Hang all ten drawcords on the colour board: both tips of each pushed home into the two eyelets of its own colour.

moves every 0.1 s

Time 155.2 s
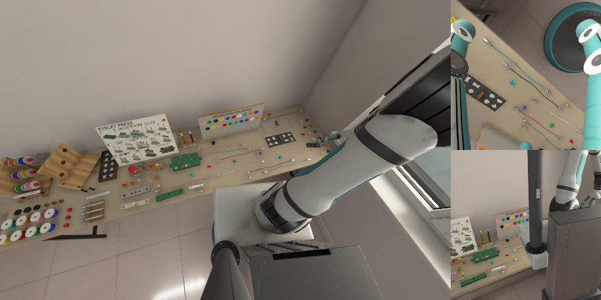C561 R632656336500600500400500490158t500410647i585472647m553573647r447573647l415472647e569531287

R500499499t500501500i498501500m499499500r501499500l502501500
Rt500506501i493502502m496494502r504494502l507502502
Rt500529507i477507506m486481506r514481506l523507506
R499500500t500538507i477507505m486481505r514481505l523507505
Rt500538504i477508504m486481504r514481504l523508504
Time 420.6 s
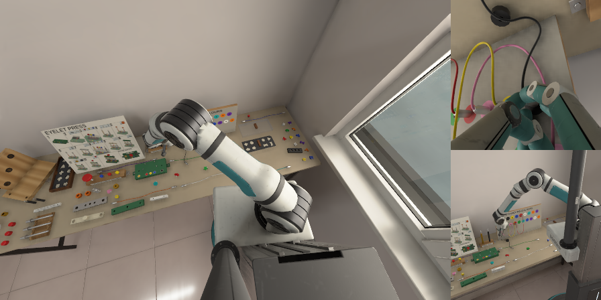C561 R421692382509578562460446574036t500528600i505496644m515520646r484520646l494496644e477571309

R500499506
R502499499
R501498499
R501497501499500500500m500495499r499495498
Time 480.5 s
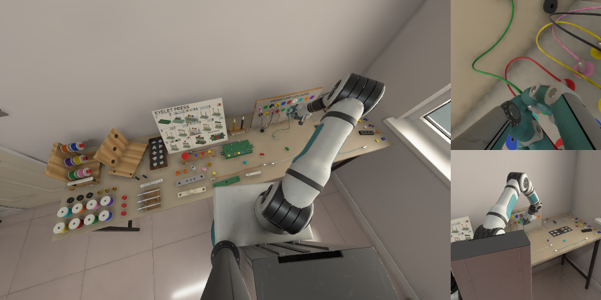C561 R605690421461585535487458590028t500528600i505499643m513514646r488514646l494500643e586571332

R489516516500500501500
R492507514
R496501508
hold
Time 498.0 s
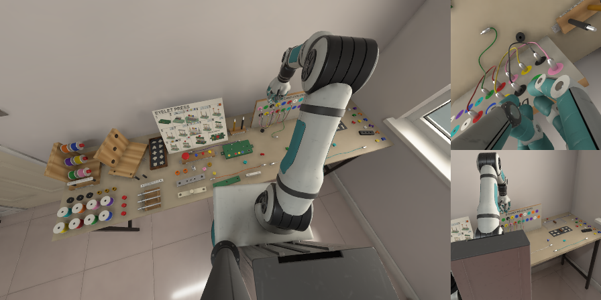C561 R567652416497599510472490595029t500528600i516495646m512516647r488516647l485495647e554543321

Rr495507500
hold
Rm501502500
hold
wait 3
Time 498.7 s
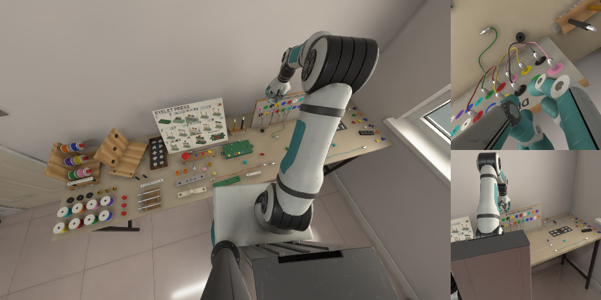C561 R567652416497599510472490595038t500528600i516495646m516521647r484521646l485495647e554543321

R503506495501506501500
R506513490502514501500
R509518487503521501500
R511522485504526501500
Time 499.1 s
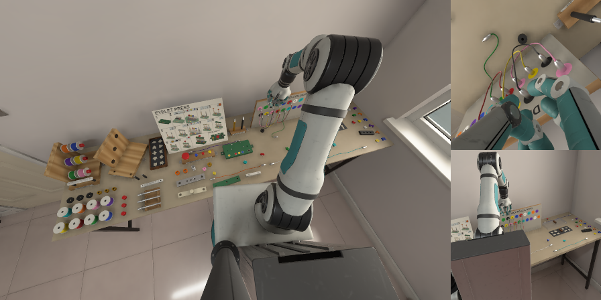C561 R569657413498599513491487599038t500528600i516495646m516521647r484521646l485495647e554543319

R512524485504530501500
R513524486503531501500
R514522487502531501500
R514521489501531501500
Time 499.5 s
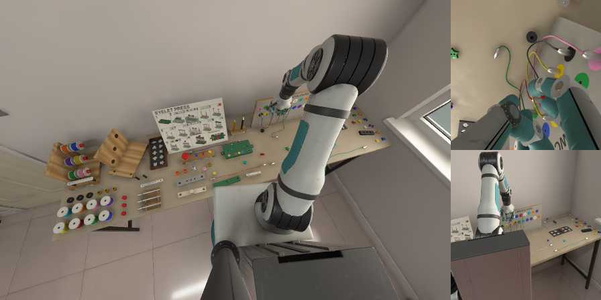C561 R575668408503599517536483592038t500528600i516495646m516521647r484521646l485495647e556543319

R513520490501531502500
R512521491500531503500
R511522492499531503500
R510524492499530504500
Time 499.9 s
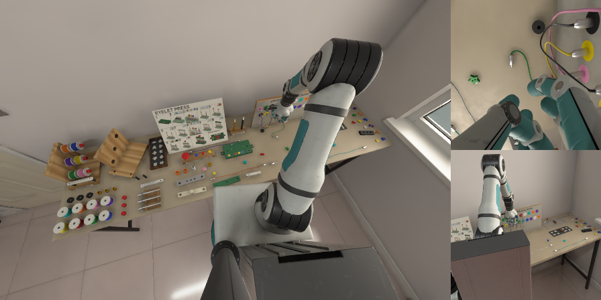C561 R581678404507599514574486565038t500528600i516495646m516521647r484521646l485495647e558546323

R509526492500530505500
R507527491500529506500
R506525492500526506500
R505522493500523505500
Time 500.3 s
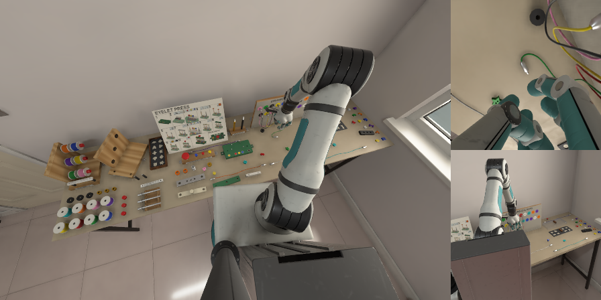C561 R584690401504599511596494528038t500528600i516495646m516521647r484521646l485495647e562552328

R503517494500518504500
R502513495501513503500
R502506497501507501500
hold
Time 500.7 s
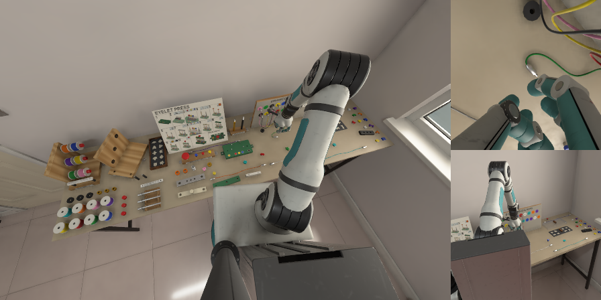C561 R585696399501599511600498507038t500528600i516495646m516521647r484521646l485495647e564555330

hold
hold
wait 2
R500510501499499500500
R500521502498497500500
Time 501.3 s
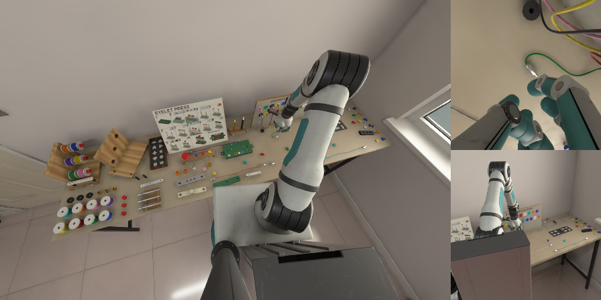C561 R585697400502599510600498508038t500528600i516495646m516521647r484521646l485495647e565556332

R500528503498497501500
R500529504498497500500
R500530503498497500500
R500529502499497500500
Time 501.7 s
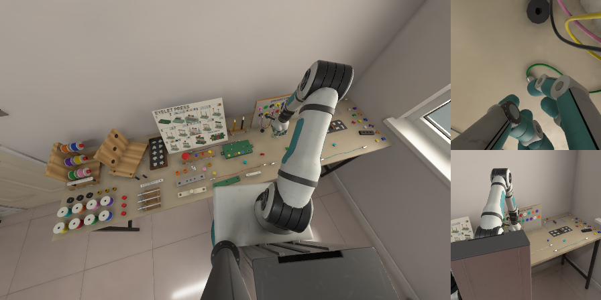C561 R585711401501600506599498513038t500528600i516495646m516521647r484521646l485495647e566566339

R500527501
R500524501500499500500
R500518501
R500512500500500500500
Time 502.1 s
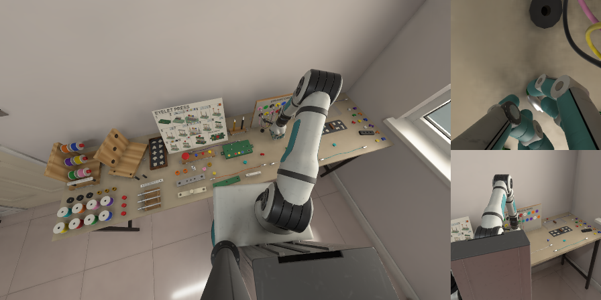C561 R585722402500600505599499515038t500528600i516495646m516521647r484521646l485495647e567575343

R500505500
R500501499
hold
hold
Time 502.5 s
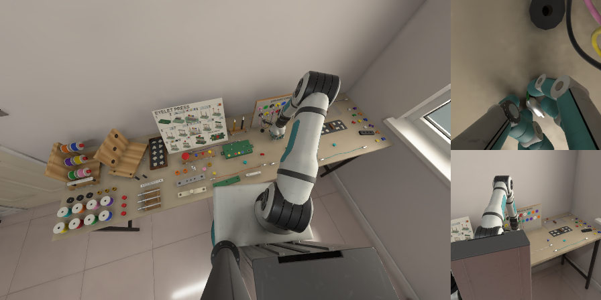C561 R585723402501600505599499515038t500528600i516495646m516521647r484521646l485495647e568576344

hold
hold
Rm494492500r506492500
hold
hold
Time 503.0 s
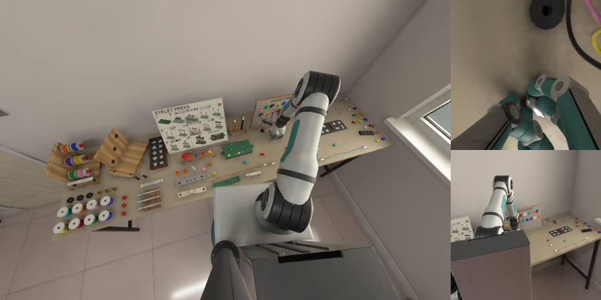C561 R585723402501600505599499515031t500528600i516495646m512517647r487517647l485495647e568576344

Rm496495499r505495499
Rm494494498r507494499
Rm492494497r509494498
Rm490494496r510495497
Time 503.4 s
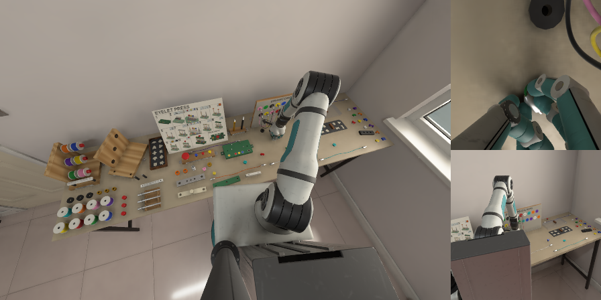C561 R585723402501600505599499515024t500528600i516495646m512512648r489511648l485495647e568576344

Rm488497495r511497495
Rm487499494r511502495
hold
hold
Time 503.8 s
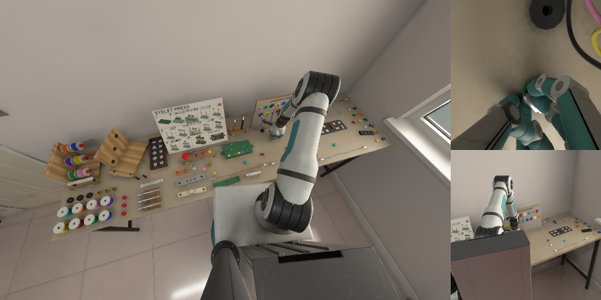C561 R585723402501600505599499515023t500528600i516495646m510511646r489512647l485495647e568576344

hold
R500490498
R500479496500499500500
R499466495500496500500
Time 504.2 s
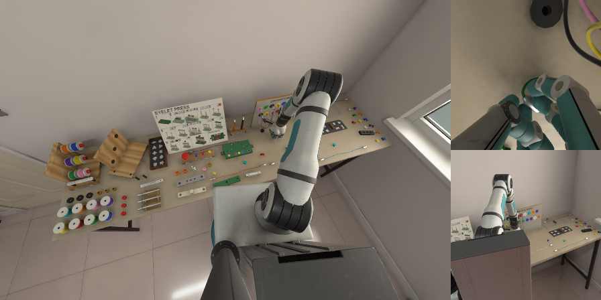C561 R585719401501600505599499515024t500528600i516495646m510511646r489513647l485495647e567573342

R497458495500492500500
R494457498500484500500
R492460501499477499500
R492463503499474499500
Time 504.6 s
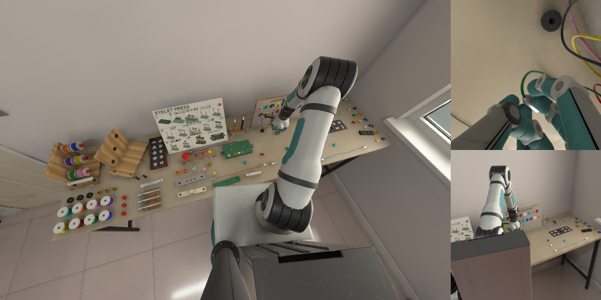C561 R582701401500600505593498537024t500528600i516495646m510511646r489513647l485495647e564560335

R491465504499473499500
R491466504500472499500
R492466504500472499500
R493466504500473499500
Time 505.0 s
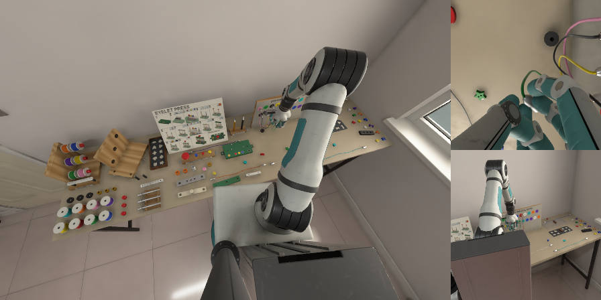C561 R579686403500600505569496572024t500528600i516495646m510511646r489513647l485495647e560552329

R493466505500473499500
R492466506500472499500
R492467508501472498500
R492467509501472498500
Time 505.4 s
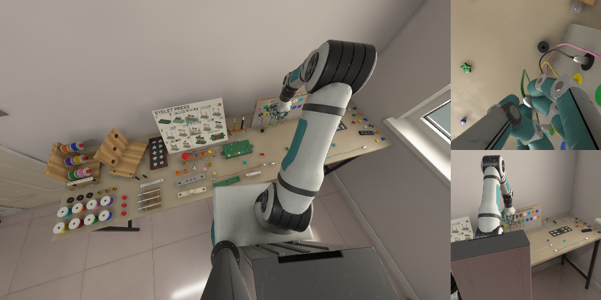C561 R575672406500600506533494594024t500528600i516495646m510511646r489513647l485495647e557547324

R492468510501473498500
R490471512503474498500
R489475515503475498500
R489478515503478498500
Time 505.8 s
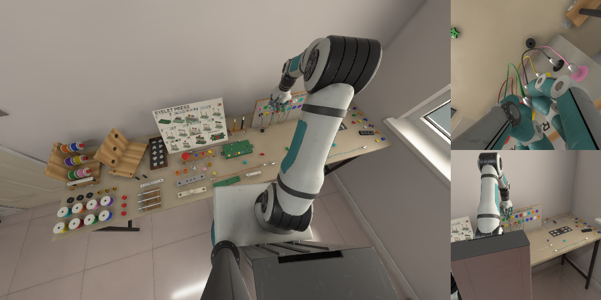C561 R571659412500600509494491599024t500528600i516495646m510511646r489513647l485495647e554543321

R490482513502482499500
R493486509500487501500
R496489505499491502500
R498493501
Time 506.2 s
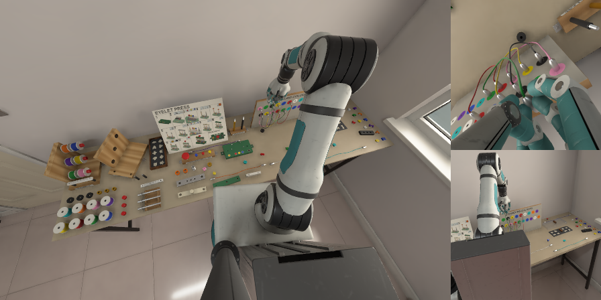C561 R567653416498599510472490596024t500528600i516495646m510511646r489513647l485495647e553544321

hold
hold
hold
hold
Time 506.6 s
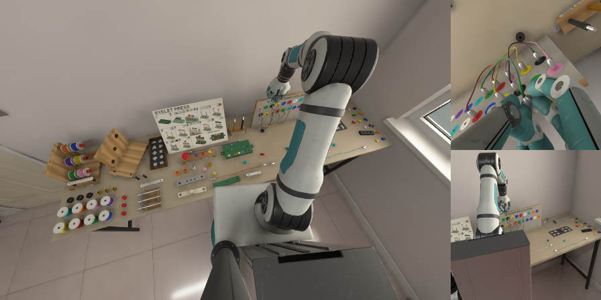C561 R567652417497599510472490595024t500528600i516495646m510511646r489513647l485495647e553543321

hold
R498502509498500500500
R496504518496500499500
R495508522496500499500
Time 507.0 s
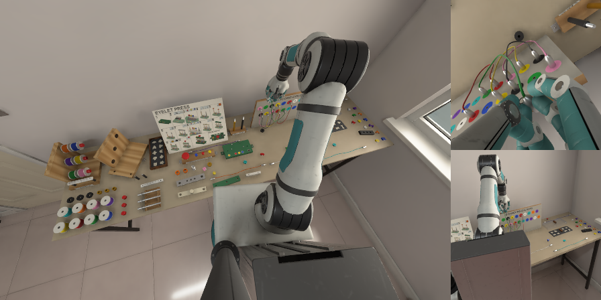C561 R566653421498600507472493596024t500528600i516495646m510511646r489513647l485495647e553547325

R495510518497500499500
R498510510
R500508503
R500504499
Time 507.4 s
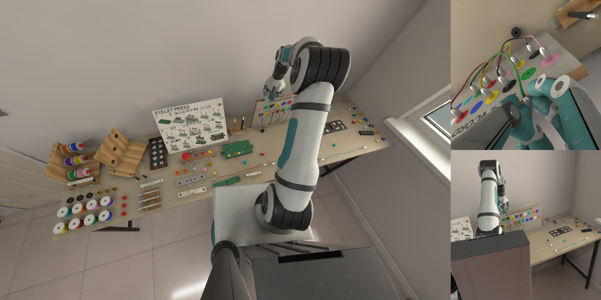C561 R565658426499600503472496596024t500528600i516495646m510511646r489513647l485495647e553553331

hold
hold
hold
R501499499
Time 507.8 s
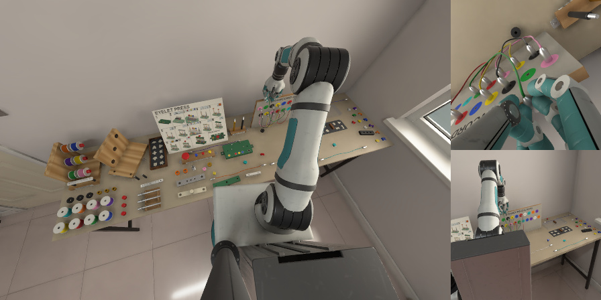C561 R564658426499600504472496596024t500528600i516495646m510511646r489513647l485495647e553553331

Rm506508500r494508500
hold
Rm506508499r494508499
Rm506509500r495506500
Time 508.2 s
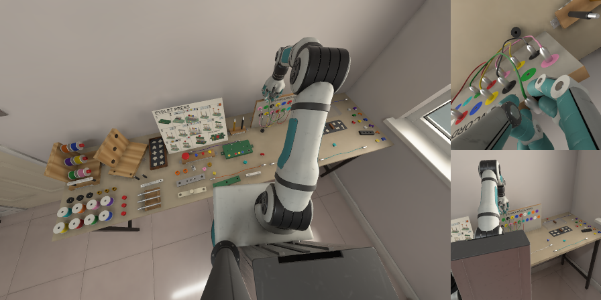C561 R565658426499600504472496596036t500528600i516495646m515519645r483521646l485495647e553553331

Rm502505501r499502500
Rm500502502r501500501
Rr502499500
Rr502499500
Rm499499500
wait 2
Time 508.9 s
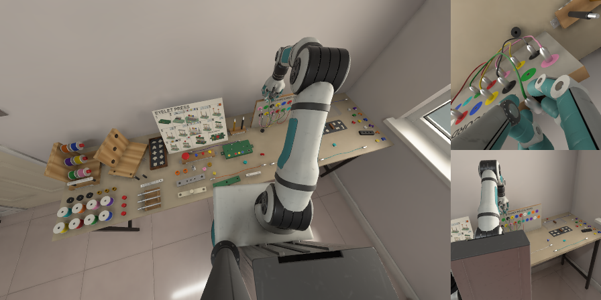C561 R565658426499600504472496596038t500528600i516495646m516522647r484521647l485495647e553553331

R501500498503499501500
R501501498506498502500
R501501497508498503500
R502501498509498503500
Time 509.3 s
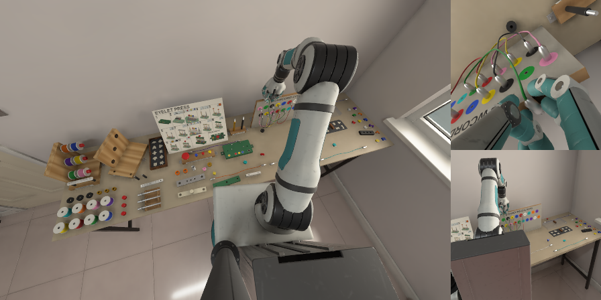C561 R565659426495599513470486594038t500528600i516495646m516521647r484521647l485495647e554550328

R502501498510498503500
R501501498510497503500
R501501498509497503500
R501501498507498502500
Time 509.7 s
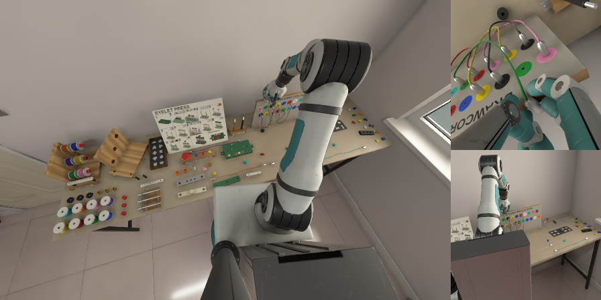C561 R565660426490596526467472590038t500528600i516495646m516521647r484521647l485495647e555547324

R501501498504499501500
hold
hold
hold
Ri485505494m496495500r504495500l515505493
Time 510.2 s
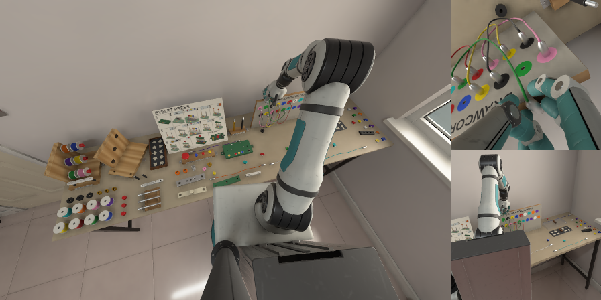C561 R565660426490595528467470589038t500528600i515495646m516521647r484521647l485495647e555546323

hold
Ri485505493m495493499l515505492
Rm493491498l514503492
Ri483503489m492490497r502498500l516503490
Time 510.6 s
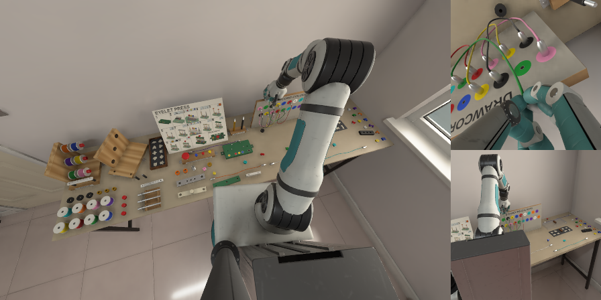C561 R565660426489595528467470589031t500528600i507499644m513517648r487517647l493499644e555546323

Ri482503487m492490496r503497499
Rm492490494r505496498
Rm493492494r506495497
Rm495496495r507495496
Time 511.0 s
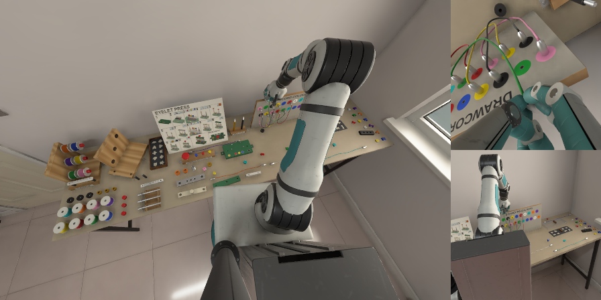C561 R565660426489595529467470589029t500528600i507499644m511514647r487516647l493499644e555546323

Rm496500496r508495495
hold
Rm500503501r501500500
Rm499504503r500501501
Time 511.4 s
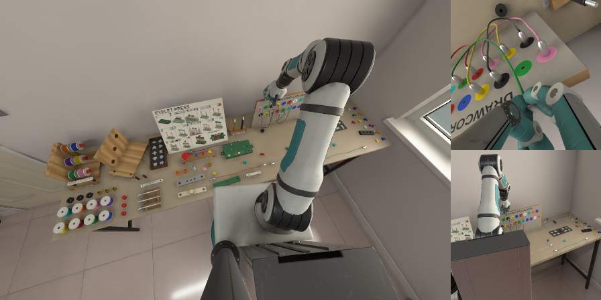C561 R565660426490595528467470589030t500528600i507500644m513516646r488516646l493500644e555546323

R500499498m499505504
R501495496501501501500m497505503
R502491492502501501500r502500500l516502490
R505491481505502502500m496501499r503500499
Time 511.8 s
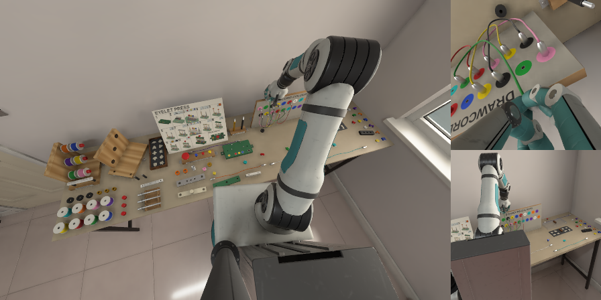C561 R565658423489595531468467589033t500528600i504501642m512521650r487517648l494501643e555544321

R508495471508504503500
R508506468509504503500
R506517473509503503500
R504529486505502501500
